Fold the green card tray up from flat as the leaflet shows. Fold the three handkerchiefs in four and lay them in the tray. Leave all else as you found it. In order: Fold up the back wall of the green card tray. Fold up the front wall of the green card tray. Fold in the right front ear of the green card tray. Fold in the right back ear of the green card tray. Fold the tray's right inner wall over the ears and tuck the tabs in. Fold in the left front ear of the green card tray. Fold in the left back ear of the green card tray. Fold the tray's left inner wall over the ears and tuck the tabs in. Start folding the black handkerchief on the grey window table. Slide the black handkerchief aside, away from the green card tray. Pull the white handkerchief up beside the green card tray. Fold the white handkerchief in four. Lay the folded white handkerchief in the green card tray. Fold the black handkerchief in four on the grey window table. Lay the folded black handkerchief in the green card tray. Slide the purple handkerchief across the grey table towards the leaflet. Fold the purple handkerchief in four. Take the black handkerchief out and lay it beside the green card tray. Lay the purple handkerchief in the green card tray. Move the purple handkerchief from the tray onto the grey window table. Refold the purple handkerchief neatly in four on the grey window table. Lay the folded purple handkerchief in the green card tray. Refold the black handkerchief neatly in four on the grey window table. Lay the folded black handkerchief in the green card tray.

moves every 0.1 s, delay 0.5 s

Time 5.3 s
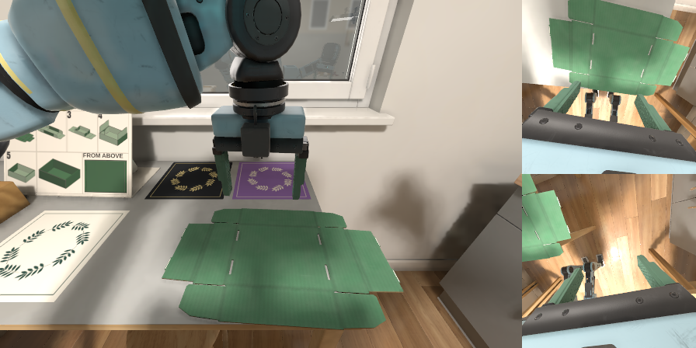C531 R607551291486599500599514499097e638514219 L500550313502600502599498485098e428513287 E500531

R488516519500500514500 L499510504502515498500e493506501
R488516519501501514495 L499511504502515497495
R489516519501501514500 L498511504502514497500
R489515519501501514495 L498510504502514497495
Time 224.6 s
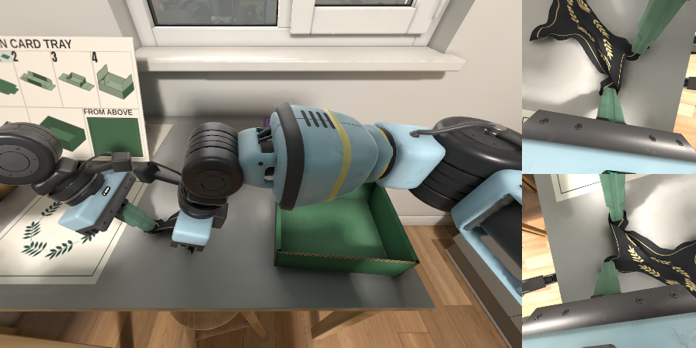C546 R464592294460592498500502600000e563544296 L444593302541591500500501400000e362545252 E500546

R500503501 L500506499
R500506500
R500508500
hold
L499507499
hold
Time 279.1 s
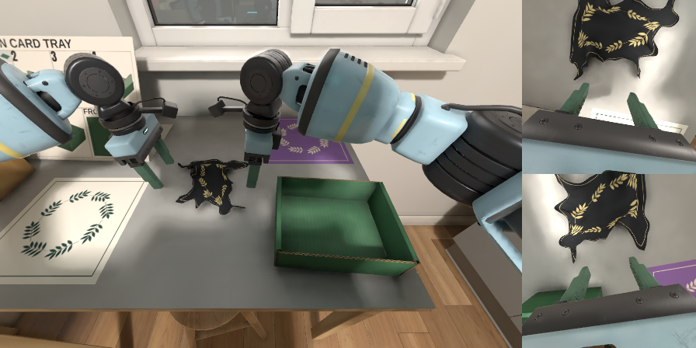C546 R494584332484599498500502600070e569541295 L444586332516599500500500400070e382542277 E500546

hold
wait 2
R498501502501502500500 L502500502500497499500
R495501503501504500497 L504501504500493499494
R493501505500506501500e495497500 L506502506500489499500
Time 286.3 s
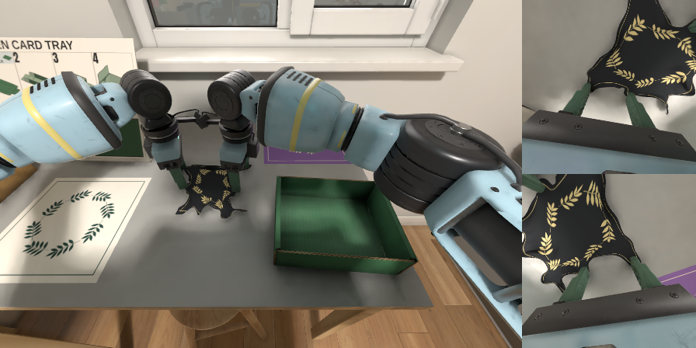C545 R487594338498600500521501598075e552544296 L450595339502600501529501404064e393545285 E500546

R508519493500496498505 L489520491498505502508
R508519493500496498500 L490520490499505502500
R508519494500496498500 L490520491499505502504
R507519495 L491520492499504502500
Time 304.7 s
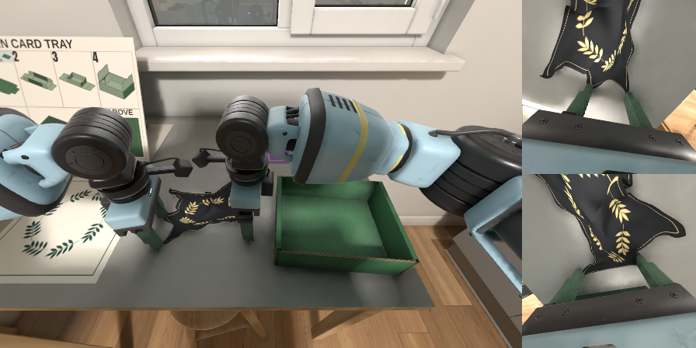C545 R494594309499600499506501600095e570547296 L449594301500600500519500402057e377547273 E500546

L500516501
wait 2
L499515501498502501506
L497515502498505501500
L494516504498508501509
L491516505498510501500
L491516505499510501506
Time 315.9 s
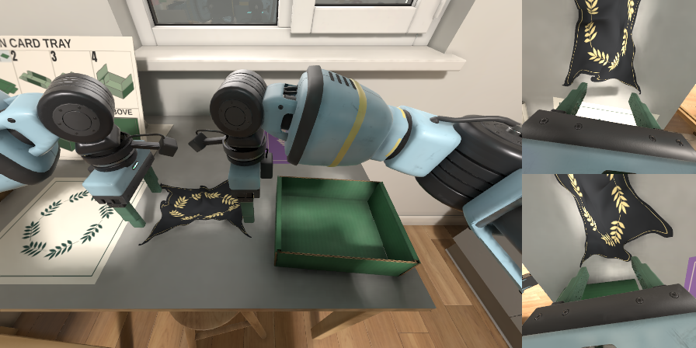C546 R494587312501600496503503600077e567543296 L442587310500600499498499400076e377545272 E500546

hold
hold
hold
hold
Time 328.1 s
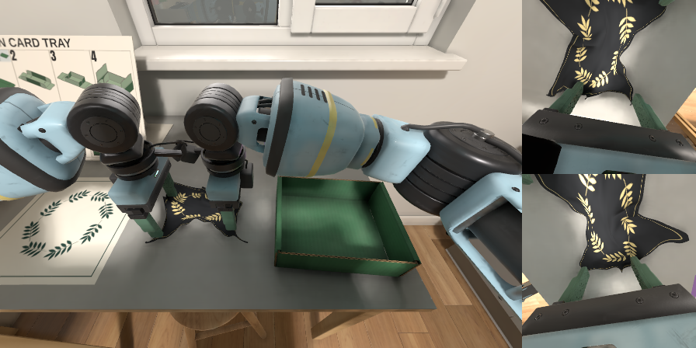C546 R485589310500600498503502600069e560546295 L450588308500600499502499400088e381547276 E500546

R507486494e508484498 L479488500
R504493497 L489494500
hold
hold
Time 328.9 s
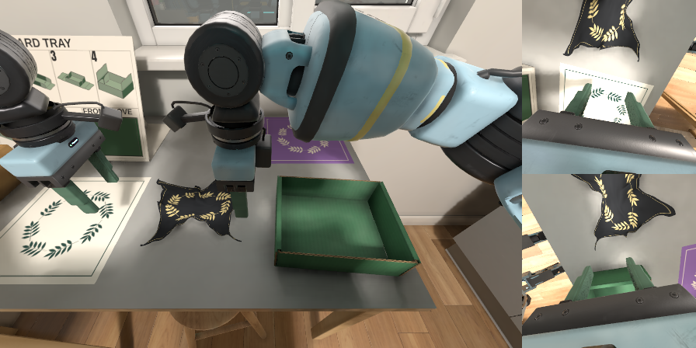C546 R492570303500600499503501600060e567530295 L428574307500600499502499400060e369540262 E500546

R502501500 L503501501 B500502500
R503500500 L504501500 B500504500
R505500500 L505500500 B500505500
R507500500 L506500500 B500507500
R508501500 L508500500 B500508500
R509501500 L509501500 B500509500
R511500500 L511501500 B500511500
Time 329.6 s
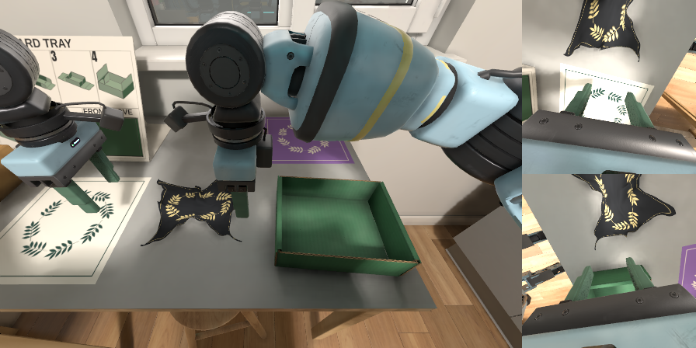C546 R493571303500600499503501600060e568530295 L428574308500600500502500400060e369541263 E500546

R512500500 L512500500 B500512500
R512500500 L513500500e507496508 B500513500
R513501500 L513500500 B500513500
R515500500 L514500500 B500514500
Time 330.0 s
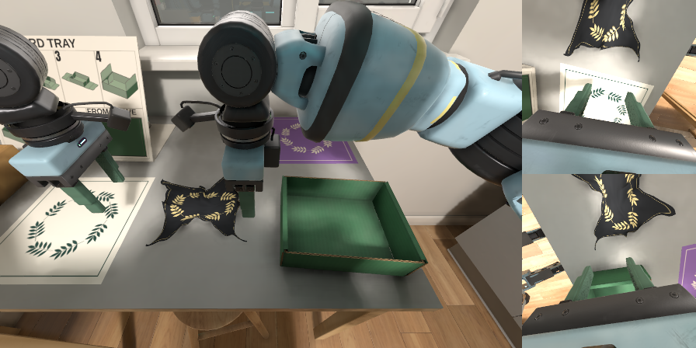C546 R495570303500600499503501600060e570531294 L431574308500600500502500400060e370541265 E500546

R515500500 L515501500 B500515500
R515500500 L515501500 B500516500
R516500500 L516500500 B500517500
R516500500 L517500500 B500517500
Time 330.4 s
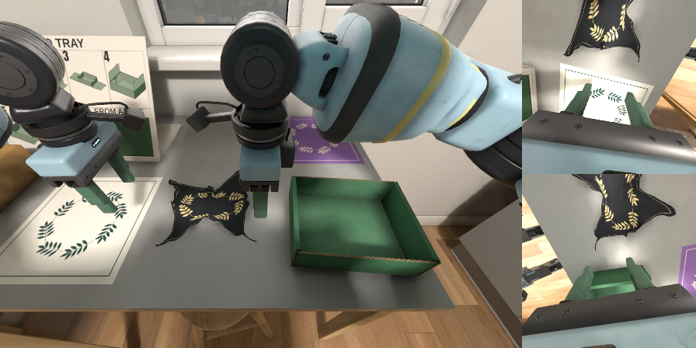C546 R501571303500600499503501600060e575531294 L436574308500600500502500400060e373540268 E500546

R516500500e514499496 L516500501 B500516500
R516500500e516498495 L516500501 B500516500
R517500500 L517500500 B500516500
R516500501 L516500500 B500516500
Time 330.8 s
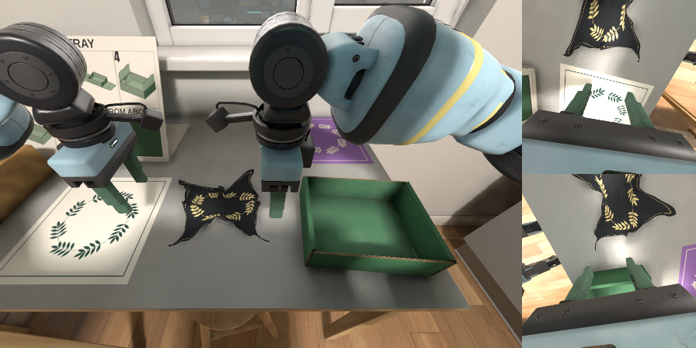C546 R506571303500600499503501600060e581532293 L442574307500600500502500400060e376540272 E500546

R515501500 L515501500 B500516500
R515500500 L515500500 B500515500
R515500500 L514500500 B500514500
R514500500 L514500500e511494507 B500514500
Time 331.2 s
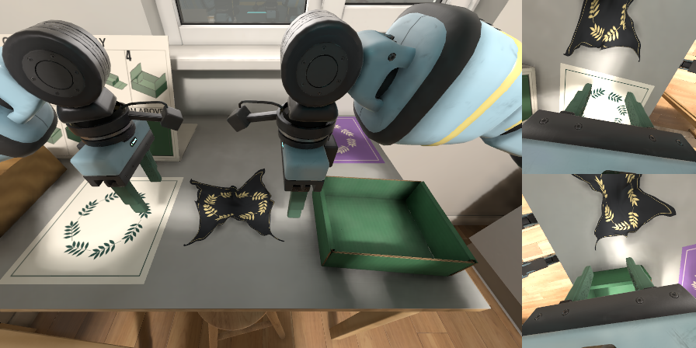C546 R514570302500600499503501600060e588532291 L450574307500600499502499400060e382539276 E500546

R513500500 L513500500e509496506 B500513500
R511500500 L511500500500500500500 B500512500
R510501500 L510501500 B500510500
R509500500 L509500500 B500509500
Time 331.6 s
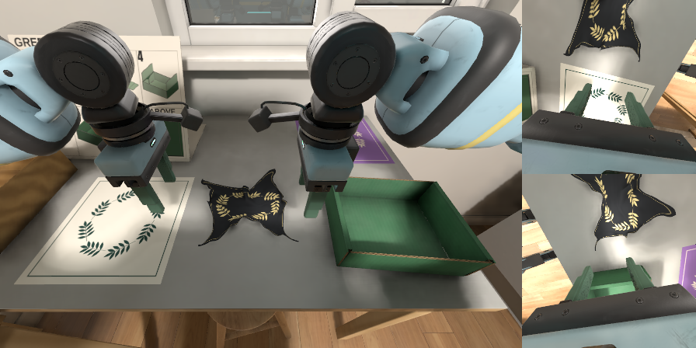C546 R521570303500600499503501600060e595533288 L457574307500600500502500400060e387539280 E500546

R508500500 L508500500 B500508500
R506500500 L506500500 B500507500
R505500500 L505500500 B500505500
R504500500 L504500500 B500503500
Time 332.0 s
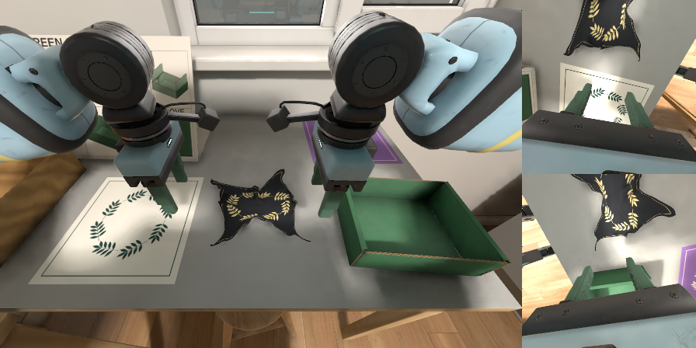C546 R526570303500600499503501600060e599533286 L462574307500600500502500400060e391538283 E500546

hold
hold
hold
R495504503503500500492 L500500500
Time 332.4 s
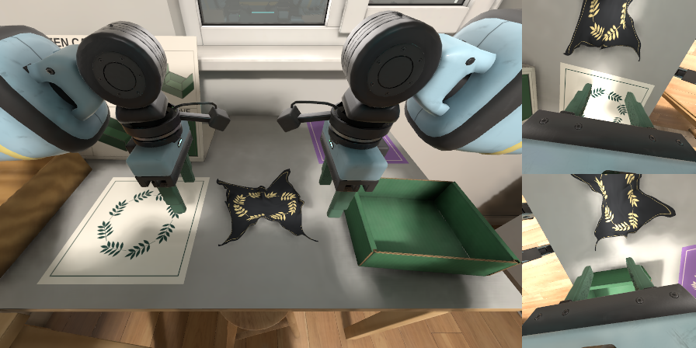C546 R530570303500600499503501600060e603534285 L466574307500600499502499400060e394538285 E500546

R488508506506500500477
R481512509509499500500
R476515512512499500478
R474517513513499500500
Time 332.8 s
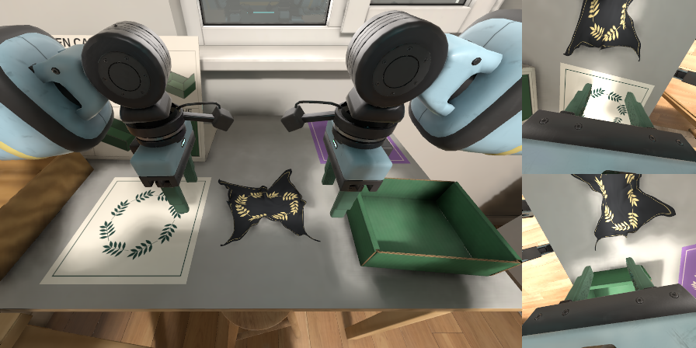C546 R531570303500600499503501600060e603534284 L466574307500600499502499400060e395538285 E500546

R474516513513499500485
R474516513513499500500
R475517512513499500491
R478520511511499500500
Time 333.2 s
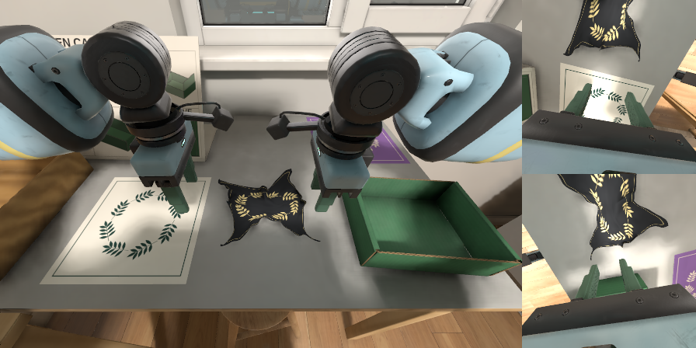C546 R525575306500600509502491600030e600535286 L466574307500600499502499400060e395538285 E500546

R483521509508499500500e484508505
R490520507e490507503
R495516504
R499510502
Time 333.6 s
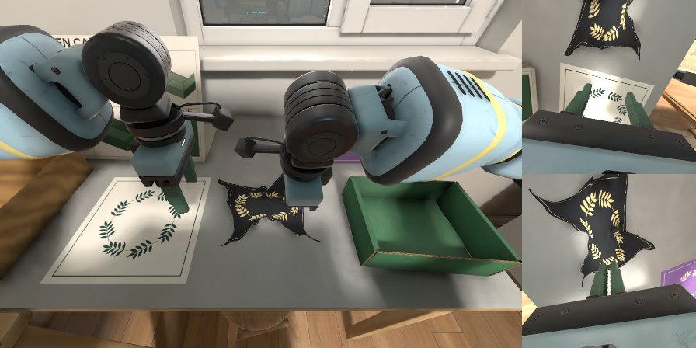C546 R515581311500597526501474597007e591537290 L466574307500600499502499400060e395538285 E500546

hold
hold
hold
hold
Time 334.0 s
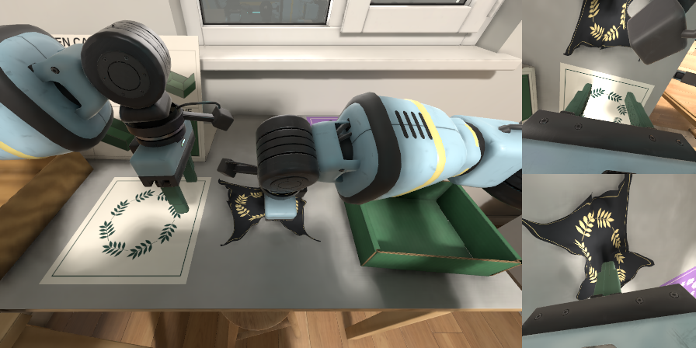C546 R507590315501593537500463593000e584540293 L466574307500600499502499400060e395538285 E500546

R500501500
R500502500
R500503500
R500503502
R500503507
R500503514
R500503520
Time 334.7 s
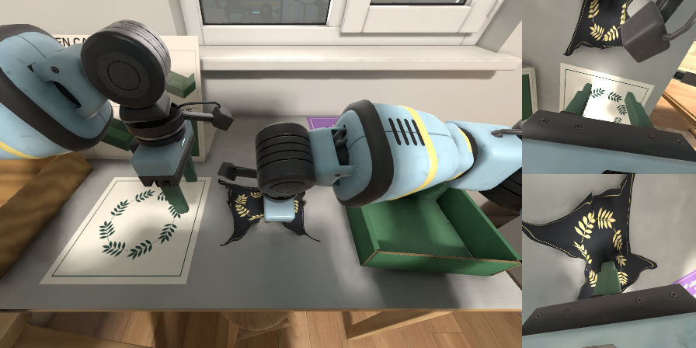C546 R507592315500593537500463593000e584542293 L466574307500600499502499400060e395538285 E500546

R501503523
R501503524
R500503524
R500503524
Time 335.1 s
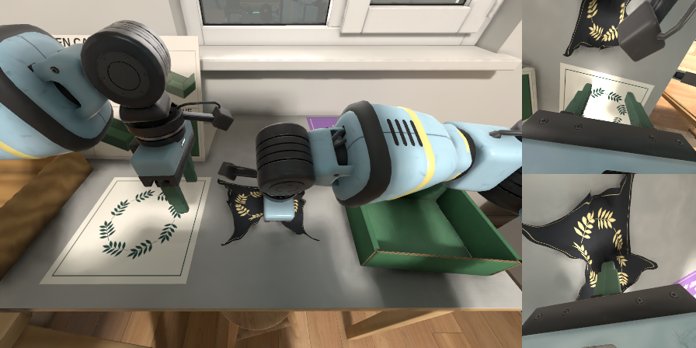C546 R507592316500593537500463593000e584542293 L466574307500600500502499400060e395538286 E500546

R501503524
R501503524
R501503525
R501502525
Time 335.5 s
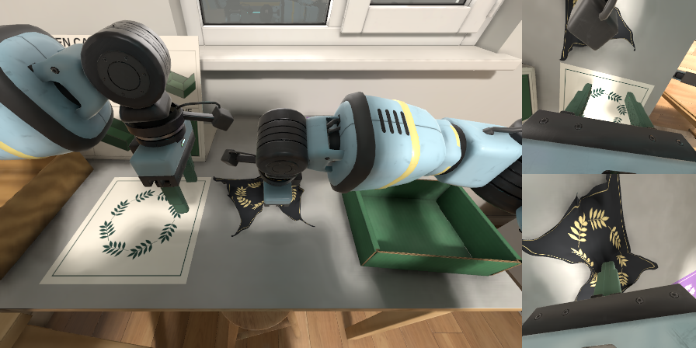C546 R507592325500593537500463593000e583543293 L466574307500600499502499400060e395538286 E500546

R501503524
R501503524501500499500
R500502524
R500503524
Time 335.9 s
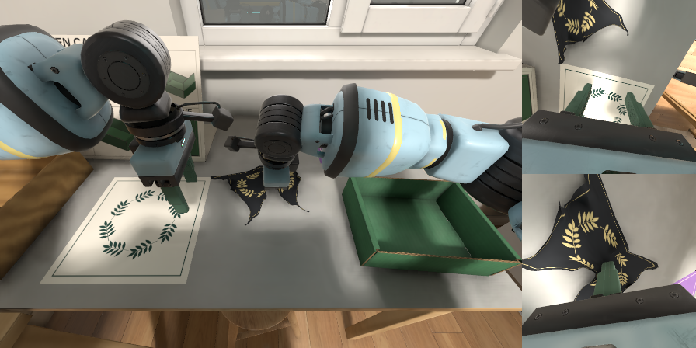C546 R507592335500593537500463593000e581543294 L466574307500600499502499400060e395538286 E500546

R501503524
R501503524
R501503525
R501503524
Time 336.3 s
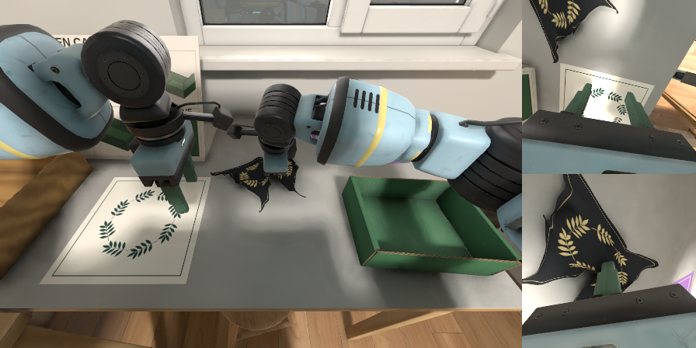C546 R507592345500593537500463593000e578544294 L466574307500600500502500400060e395538286 E500546

R501503524
R500503524
R501503521
R501503517
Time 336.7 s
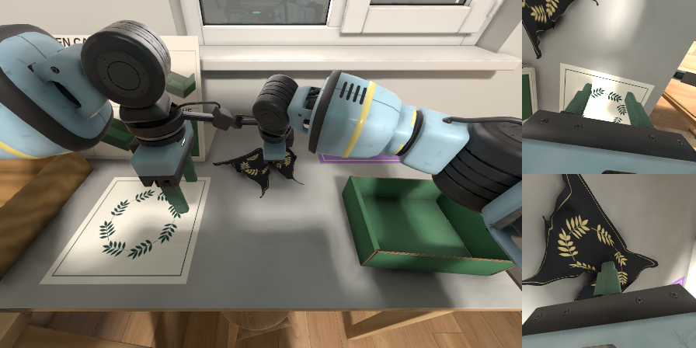C546 R507592356500593538500462593000e573544295 L466574307500600500502500400060e395538286 E500546

R501503511
hold
hold
R500503501
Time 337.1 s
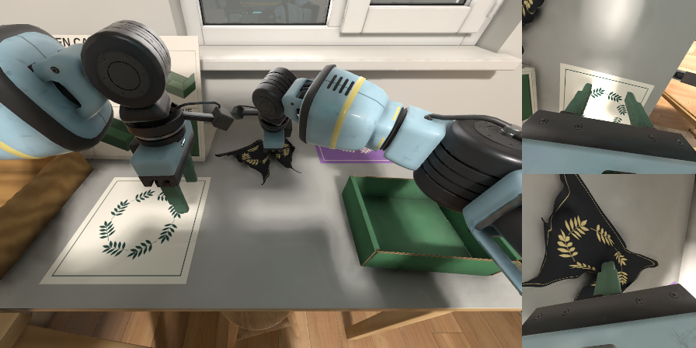C546 R507592364500593538500462593000e566544296 L466574307500600499502499400060e395538286 E500546

hold
hold
R505495497500500500510 L500502500500500500503
R509486493499500500520 L500505500500500500508e497496498
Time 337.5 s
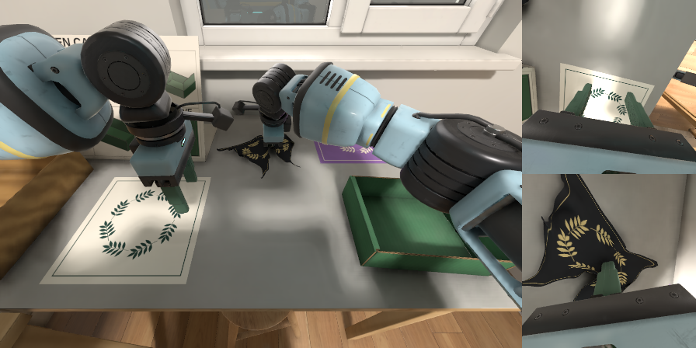C546 R507592370500593538500462593000e562544296 L467574307500600499502499400060e395538286 E500546

R516476489 L499508500
R522472484498500500500 L499509499500500500506
R528476480495500500500 L499510499500501500500
R531481477492500500500 L500510499500501500506
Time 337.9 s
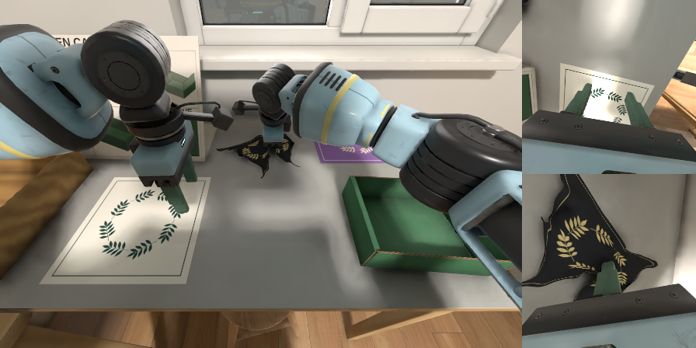C546 R507592370500593538500462593000e562544296 L467574307500600499502499400060e395538286 E500546

R533483475490500500500e530490494 L499510499
R534485474490500500503e531490492 L499510500500500500505
R535485474491500500500 L499510500
R535484474491500500500 L500510499500500500506
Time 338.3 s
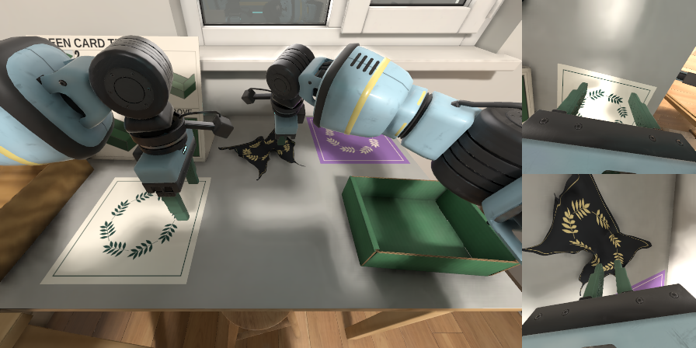C546 R514584365500593537500463593020e572541295 L466577307500600499502499400074e394538285 E500546

R534484474490501500500 L499510499
R534484474490501500500 L499510499500501500506
R534484475490500499500 L499510499
R533484475491500499503e525487485 L499510500500500500503
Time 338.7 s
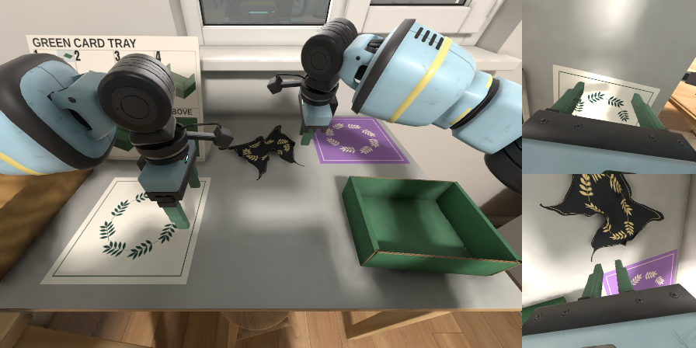C546 R529575353500597524500476597023e586536292 L466582307500600499501499400085e393541285 E500546

R527487479492500500500e520483486 L499508500e498503499
R519491485494500500500e515484489 L500505499
R510496493 L500502500
hold
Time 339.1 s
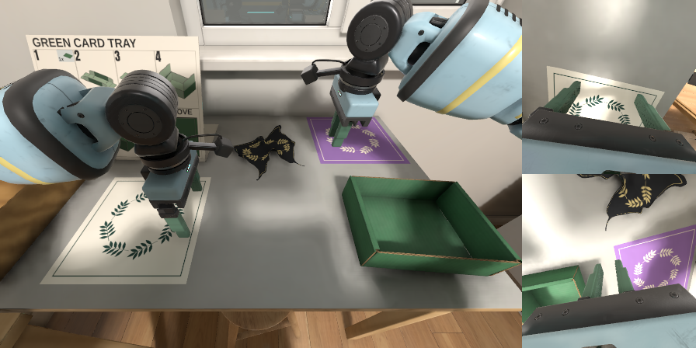C546 R544568342500599510501490599023e598534287 L466586306500600499500499400097e392543284 E500546

R500499500
L500500500
hold
hold
